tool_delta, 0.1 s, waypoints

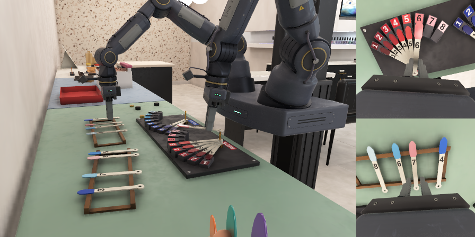R -263 283 1030, 0 100 0, -33 0 94, 24. L 96 248 798, -12 99 -1, -4 0 100, 12. Base. Camera 330, 0 27 96, 100 -1 0

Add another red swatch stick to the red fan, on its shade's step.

R500500504 L500500500500500500488 B500501500
